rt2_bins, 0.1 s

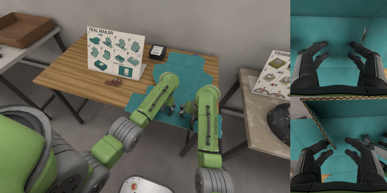R 531 -84 834, 18 11 -98, 0 99 11, 32, tips 19 -25 146, 18 24 147, -18 25 147, -18 -24 147. L 547 54 798, 1 -1 -100, 0 100 -1, 55, tips 18 36 147, 18 -35 147, -18 -37 147, -18 35 146. Base. Camera 99 24 1510, 57 19 -80, 31 -95 0

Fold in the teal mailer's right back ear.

0 128 118 130 130 128 122 189 128 128 129 128 128 128 128 127 128 128 128 128 128 128 128 128 128 128 124 128 128 128 128 128 128 128 128 128 128 128 128 128 128 128
